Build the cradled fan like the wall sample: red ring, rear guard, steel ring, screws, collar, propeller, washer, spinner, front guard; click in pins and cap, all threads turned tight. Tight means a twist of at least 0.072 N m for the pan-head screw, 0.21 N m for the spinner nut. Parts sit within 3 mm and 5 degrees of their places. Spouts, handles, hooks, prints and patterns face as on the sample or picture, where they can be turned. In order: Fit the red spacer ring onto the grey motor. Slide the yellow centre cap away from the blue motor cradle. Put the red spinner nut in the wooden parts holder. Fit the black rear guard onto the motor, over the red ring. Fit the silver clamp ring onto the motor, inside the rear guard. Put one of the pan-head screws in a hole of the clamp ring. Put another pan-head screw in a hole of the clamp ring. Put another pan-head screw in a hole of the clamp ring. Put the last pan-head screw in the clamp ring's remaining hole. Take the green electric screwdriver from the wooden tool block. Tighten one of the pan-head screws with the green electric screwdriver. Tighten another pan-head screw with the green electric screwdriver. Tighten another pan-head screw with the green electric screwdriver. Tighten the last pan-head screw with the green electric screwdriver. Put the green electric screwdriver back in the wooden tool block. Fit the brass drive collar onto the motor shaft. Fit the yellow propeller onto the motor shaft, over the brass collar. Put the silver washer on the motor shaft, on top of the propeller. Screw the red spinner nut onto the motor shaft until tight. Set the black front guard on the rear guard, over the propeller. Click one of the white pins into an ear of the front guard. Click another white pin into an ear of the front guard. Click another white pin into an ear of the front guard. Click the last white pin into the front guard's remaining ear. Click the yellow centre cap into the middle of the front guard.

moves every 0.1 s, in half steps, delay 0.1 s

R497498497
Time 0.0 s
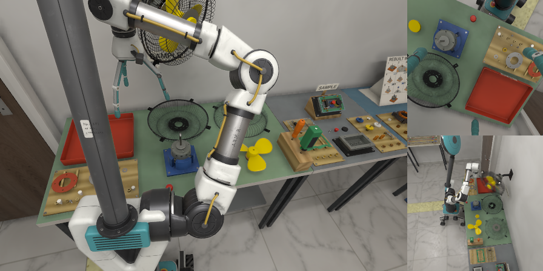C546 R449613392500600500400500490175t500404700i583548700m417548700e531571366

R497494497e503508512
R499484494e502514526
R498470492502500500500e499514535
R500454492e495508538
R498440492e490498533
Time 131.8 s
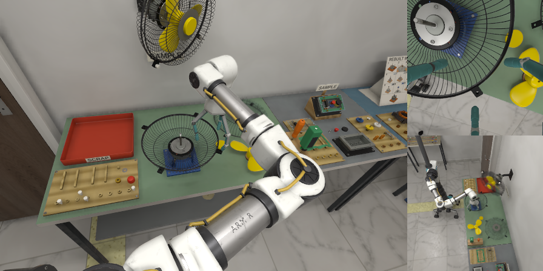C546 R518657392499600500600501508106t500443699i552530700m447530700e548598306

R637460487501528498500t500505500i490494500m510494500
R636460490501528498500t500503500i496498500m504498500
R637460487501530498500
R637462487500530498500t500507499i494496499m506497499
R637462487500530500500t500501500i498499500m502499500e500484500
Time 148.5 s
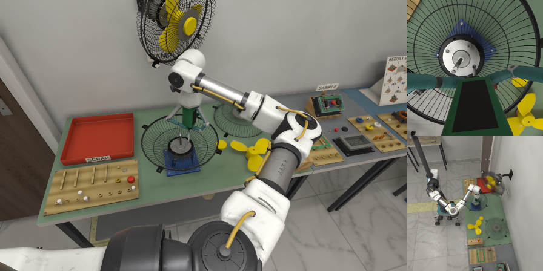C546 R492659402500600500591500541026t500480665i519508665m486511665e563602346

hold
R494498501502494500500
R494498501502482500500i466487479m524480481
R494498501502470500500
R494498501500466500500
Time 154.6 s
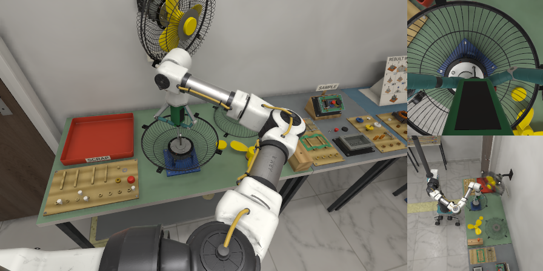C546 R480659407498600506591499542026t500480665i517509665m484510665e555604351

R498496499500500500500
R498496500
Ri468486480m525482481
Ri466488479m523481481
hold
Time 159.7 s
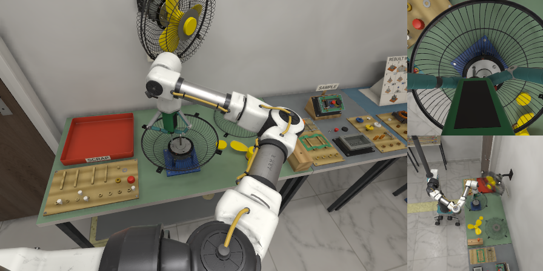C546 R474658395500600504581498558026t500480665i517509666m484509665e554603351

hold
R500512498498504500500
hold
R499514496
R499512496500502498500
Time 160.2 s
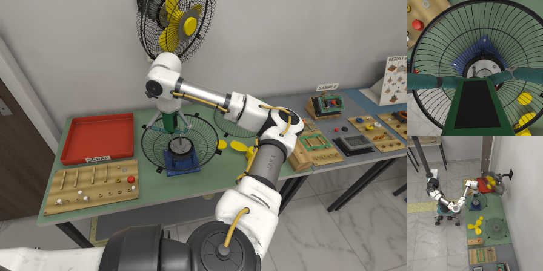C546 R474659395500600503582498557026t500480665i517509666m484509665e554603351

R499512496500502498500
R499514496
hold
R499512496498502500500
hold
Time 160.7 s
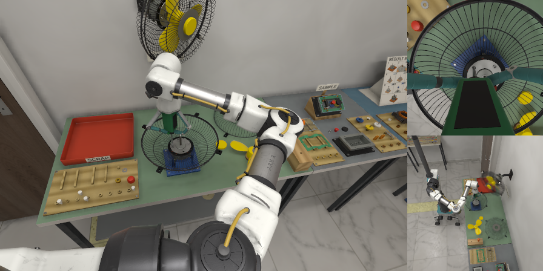C546 R474659395500600503583498556026t500480665i517509666m484509665e554603351

R499514496498504500500
hold
hold
R499512496500502498500
hold
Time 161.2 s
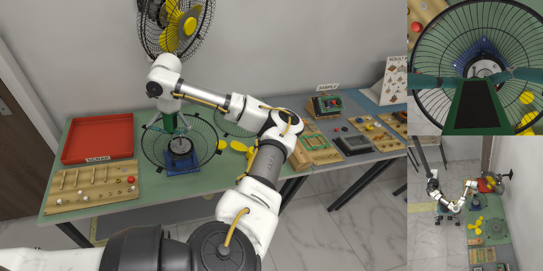C546 R474659395500600503584498554026t500480665i518509666m484509665e554604351

R498496499500500500500i469485479m527482480
hold
hold
Ri467487479
hold
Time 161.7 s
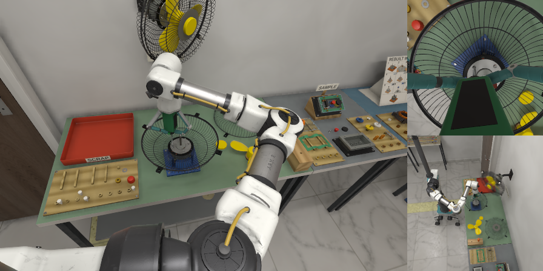C546 R474659395500600502583499556026t500480665i519507666m486510665e554603351

hold
R498496499502490500500
R498496499502474500500i466488478m525481480
R498496499500460502500
R498494499500456502500
R498486499500464502500
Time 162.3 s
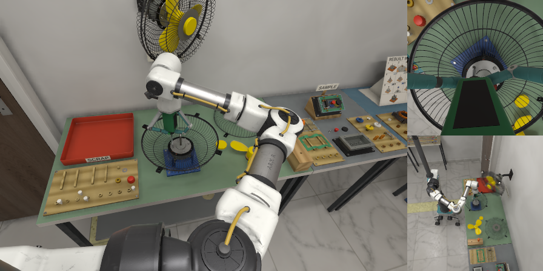C546 R474659395500600503576498565026t500480665i518508666m485509665e554603351

R498476499500476500500
R497476497
R497482497
hold
hold
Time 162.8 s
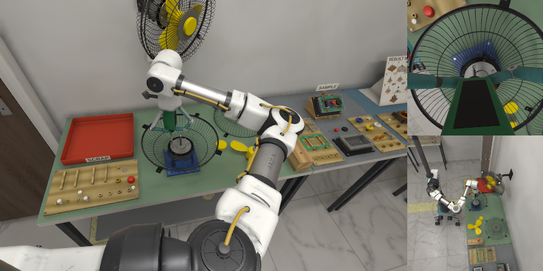C546 R474657396499600503565499576026t500480665i518508666m485509665e554602351

R499496496502500500500
hold
Ri467488478m525480480
hold
R498496499
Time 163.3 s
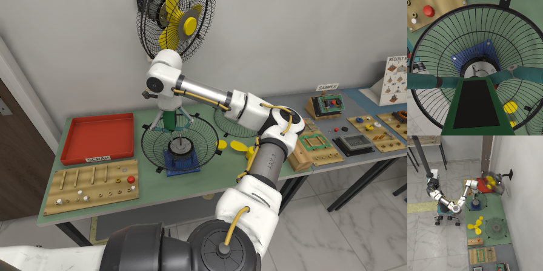C546 R474656395499600503564498577026t500480665i518508666m485509665e554602351

hold
R509494494500504500500
R535494483500512502500
R559494473500518502500
R570494466500522502500
R561494470499518502500
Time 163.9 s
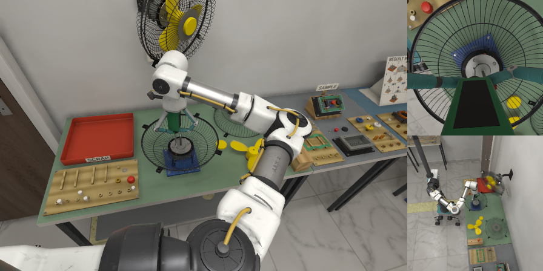C546 R480656393499600503569498572026t500480665i518508666m484509665e558603349

R536494480498512500500
R516494490
hold
hold
hold
R499498496502506500500
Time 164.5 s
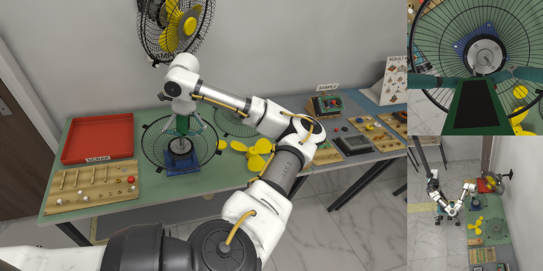C546 R486656390498600503574499568026t500480665i518508666m484509665e565603344

R499504496502518500500i466489478m525479480
R500510494502524500500
R501512496
R499514496500512500500
R499516496
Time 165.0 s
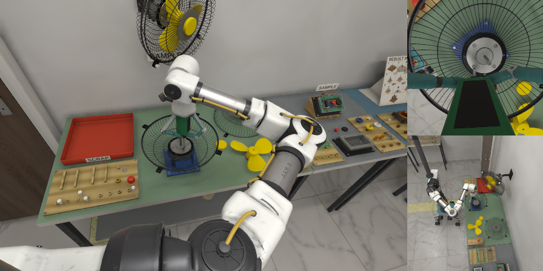C546 R487658390499600504580499560026t500480665i518509666m484509665e566604343

R499516496
R501516498500502498500
R500514498
R500514498498502499500
R501514498498504499500
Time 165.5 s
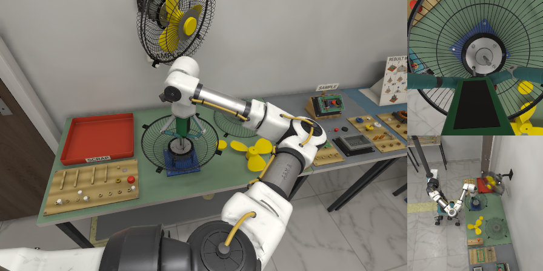C546 R486658390498600505582499558026t500480665i518508666m484509665e566604343

hold
hold
hold
R501512496500502498500
hold
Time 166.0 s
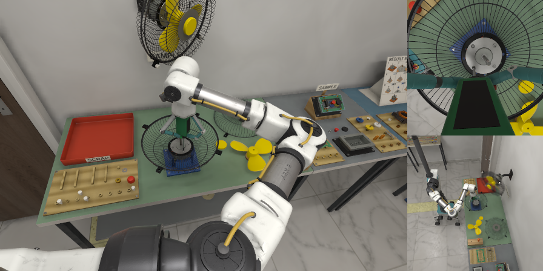C546 R486658390498600504583499556026t500480665i518508666m484509665e566604343

R500514498
R501514498498502499500
hold
R501512498498504499500i466490478
hold
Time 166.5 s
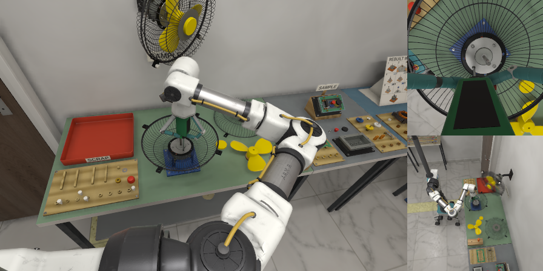C546 R486658390498600504583499555026t500480665i518508666m484509665e566604343

R499514496
R499512496500502498500
hold
R501512496500502498500
R501514496
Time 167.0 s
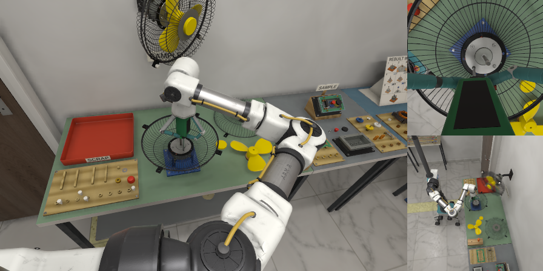C546 R486659390498600504584499554026t500480665i518509666m484509665e566605343

R501514498500502498500
hold
R501512498498504499500
hold
R500514498
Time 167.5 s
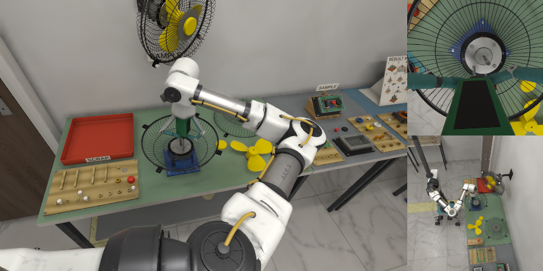C546 R486659390498600504585499553026t500480665i518509666m484509665e566605343

R499514496500502498500
hold
R501514496500502498500i466491478m525478480
hold
R501512498500502498500
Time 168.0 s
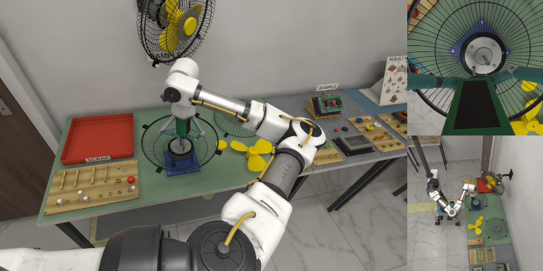C546 R486659390498600504586499551026t500480665i518509666m484509665e566605343

hold
R501514498500504498500
R498496499500500500500
hold
hold
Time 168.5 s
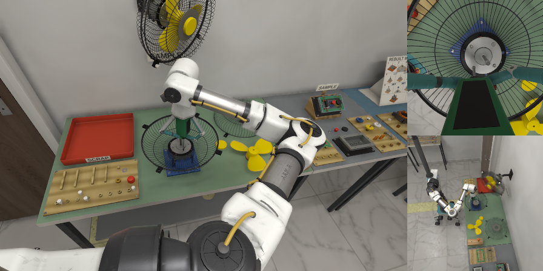C546 R486659390498600504586499551026t500480665i518508666m484509665e566605343

hold
hold
R500498500500492500500
R500498500500480500500
R500498500500470500500
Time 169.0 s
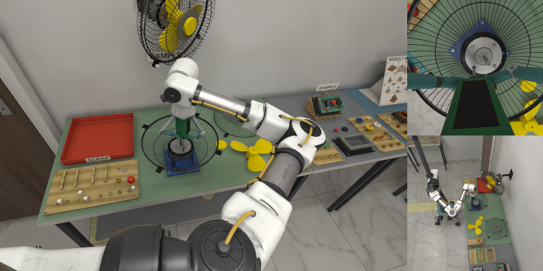C546 R486659390499600504585499553026t500480665i518508666m484509665e566605343

R500498500500464500500
R500496500500462500500
R500494498500464500500
R500486498500472500500
R500476498500482500500
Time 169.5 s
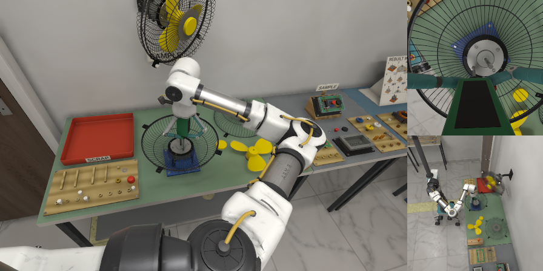C546 R486659391497600504570500571026t500480665i517509666m483508665e566605343

R500476498
hold
hold
hold
hold
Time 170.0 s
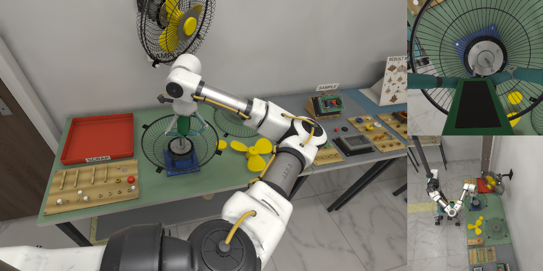C546 R487657391497600503564500577026t500480665i517509666m483508665e566604343

hold
hold
hold
R495496497
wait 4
R501480498
R508462498
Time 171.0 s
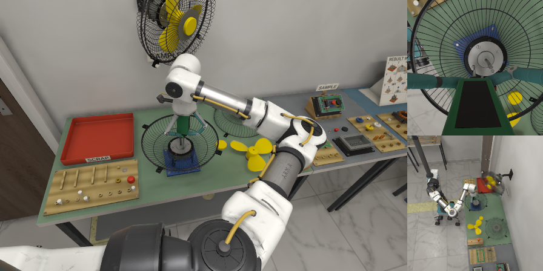C546 R486657391497600503564500577026t500480665i517509666m483508665e566604343

R529446499502506500500
R554442501500514500500
R588450504500524498500
R614460508498532499500e562478445
R632472510498536499500
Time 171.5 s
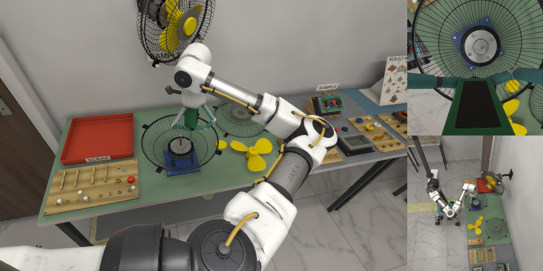C546 R496648391497600504570499571026t500480665i517509666m483508665e570601340

R641480510498538499500
R645488509500540498500
R645492511500540498500
R645496511500540498500
R645500511500540498500m527480479
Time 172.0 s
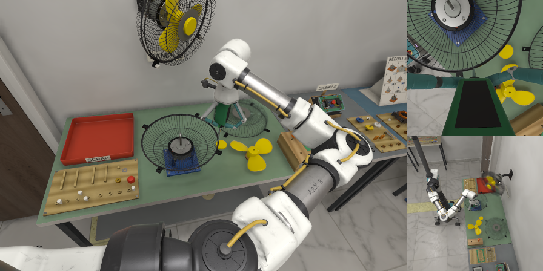C546 R521645394498600503585500553026t500480665i517509666m483508665e583598327

R645506509500540498500
R645510509500540498500
R645514509500538498500
R645516509500538498500e528498449
R645518511501538498500e524494457
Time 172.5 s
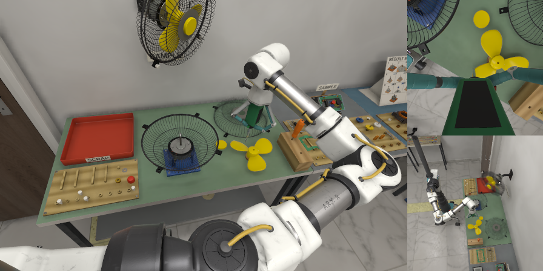C546 R553648397499600502597500525026t500480665i517509666m483508665e591599315

R645520511501540498500
R643520511501540498500
R643520509501540498500
R643520509501540498500
R643520509501540498500
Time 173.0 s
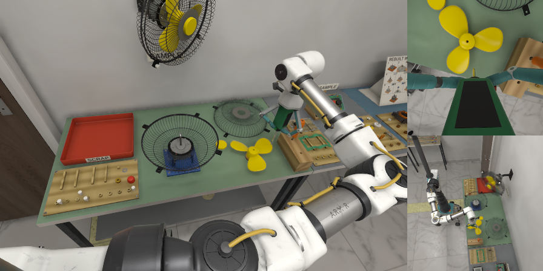C546 R582653399500600502600500499026t500480665i517509666m483508665e595598308

R643520509501538498500
R641520510501538498500
R632520508501536496500
R617520505501532496500
R585526503501524496500e487502528
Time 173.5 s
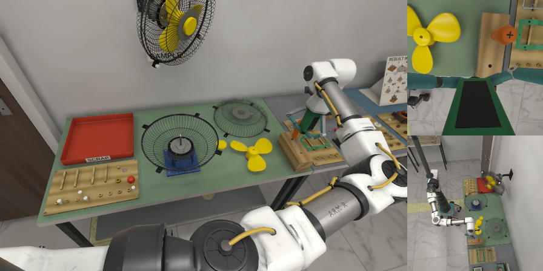C546 R610658402501600502596499473026t500480665i517509666m483508665e594600309

R554530503501516498500
R527524499
hold
hold
hold
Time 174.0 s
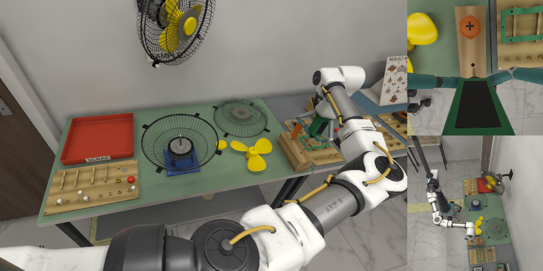C546 R620664402502600502593499464026t500480665i517509666m483508665e593600311

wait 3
R497492497
hold
hold
R495504497
R493516498500502502500
R493522498
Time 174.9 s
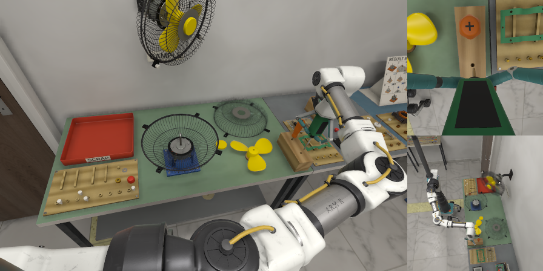C546 R620664403503600502593498464026t500480665i517509666m483508665e593600311

R495522497
R495518497
R495516497
hold
R497504497
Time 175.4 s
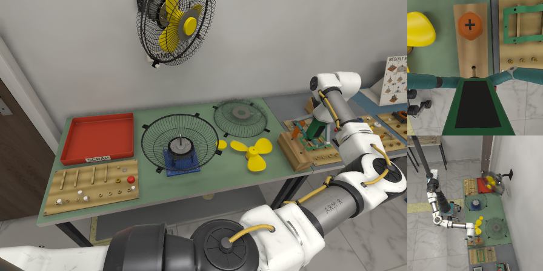C546 R620669403502600502593499463026t500480665i517509666m483508665e593602311

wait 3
Ri467490478m527481479
hold
R497504497
R497526497
R497546497
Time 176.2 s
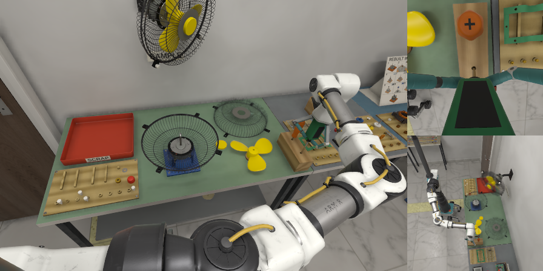C546 R620670403502600502593499463026t500480665i517509666m483508665e593602311

R497558497
R497558497
R497548497
R497534497
hold
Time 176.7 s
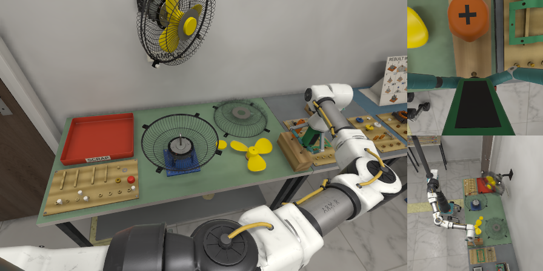C546 R620681403502600502593499463026t500480665i517509666m483508665e593605311

hold
R497498497
hold
hold
hold
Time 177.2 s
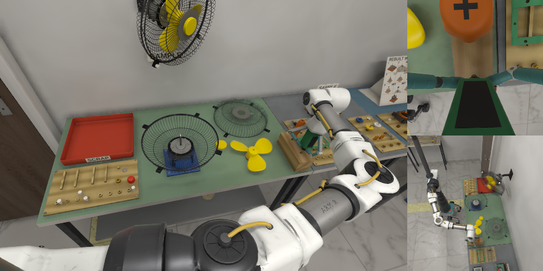C546 R620684403502600502593499463026t500480665i517509666m483508665e593606311

Rt500513492i482494491m516490491
Rt500499500i499500501m501499501
Ri500500501m500500501
Rt500500499i501501500m499500500
Rt500500499i501501499m499501500
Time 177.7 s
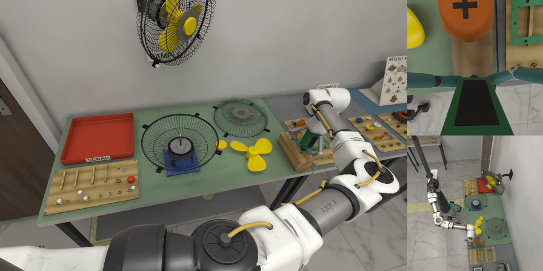C546 R620684403502600502593499463030t500477667i518510667m482509667e593606311

R495490497t500499499i501501499m498501500
R495478497t500492505i508505501m491506502
R497462497t500484523i515510518m487508517
R497440497t500478533i522514534m485509531
R497422497t500490522i512507526m491506525
R497400497t500498508m495504513
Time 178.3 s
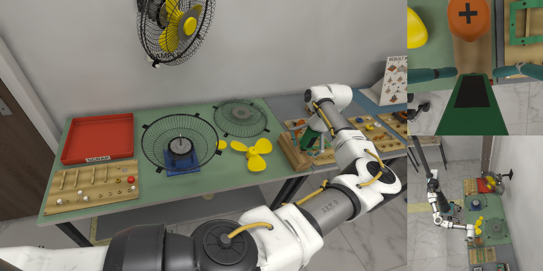C546 R620680403502600502593499463071t500457692i538522689m466519687e593605311

R497382497t500501500i497498500e494470518
R497368497i498499500m499501501e491466521
R497364497e488462526
R497370497e485462531
R497384497
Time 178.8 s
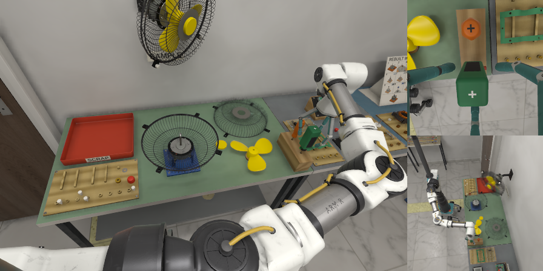C546 R620658403502600503593499463078t500455699i539523700m461523700e593599312

R497418497
R497452497
R497480497
hold
hold
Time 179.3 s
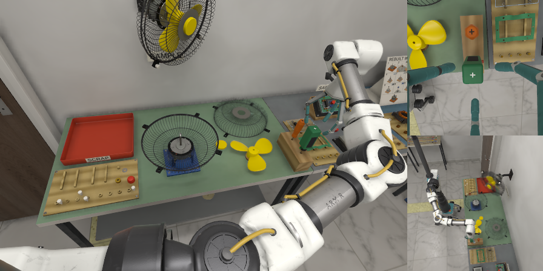C546 R620643403502600502593499463078t500455699i539523700m461523700e591594315

R470496489500492500500t500503500i497498500m502499500
R440496482500484498500t500508486i493496485m507496485
R404496473500476498500t500512474i489494473m510494475
R380496467500472500500t500512472i491495472m510494472
R365498464498468500500t500511484i492495484m509495484
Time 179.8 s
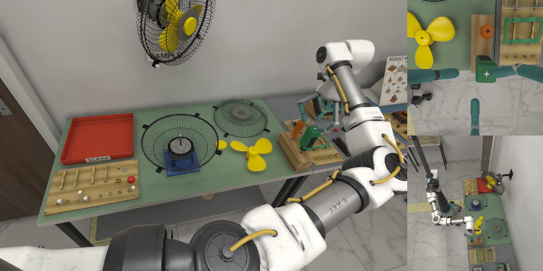C546 R611643401503600502596498471052t500467678i527516678m472516679e593595311

R358498462498464500500t500499500i501500500m499501500
R354498461498464500500t500505498i494497497m505497497
R351498459499462502500t500501498i499500498m501499497
R351496459499464502500e504494493
R353496459499464502500t500503500i499499500m502499500
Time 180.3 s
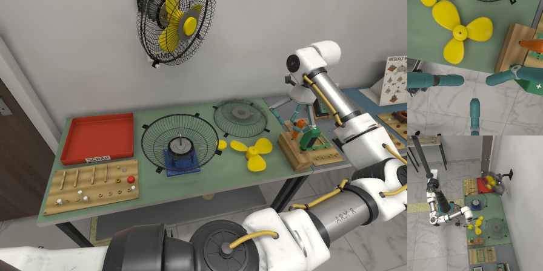C546 R586643394503600502600497492036t500475668i521512667m479512667e596597305

R354496461498464500500t500505498i495497498m505497498
R352498461498462500500t500507496i491494496m509495496
R352498461498462500500t500501500i499499500m501500500
R354498461498462500500t500498502i503502502m497502502
R354498461499464502500m496502503
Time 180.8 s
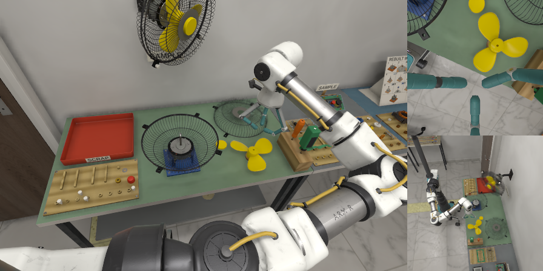C546 R554643386502600502598497520027t500479666i517509666m483510666e595596307

R354498461499464502500
R352498461499464502500
R352498461498462500500e464498561
R351498459498462500500
R354496461498462500500
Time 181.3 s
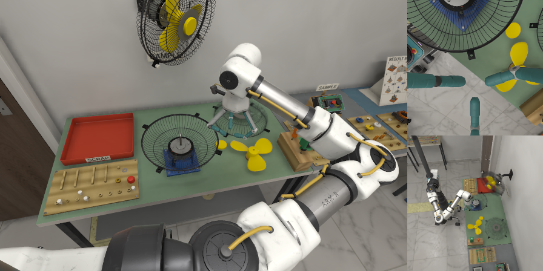C546 R528643380502600502591498542032t500478667i519511667m480511668e590597317

R353498459498464500500e446486572
R354498461498464500500e440478573
R354496461498464500500e432476575
R351498459498462500500e426468575
R354498461498462500500e419462572
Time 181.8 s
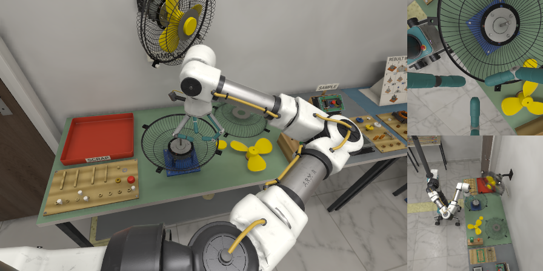C546 R496643372502600501576498565032t500478667i520511667m480511668e577593333

R354498461499464502500
R354502463499464502500
R355508465500462502500
R356524471500460500500
R359542474500458500500
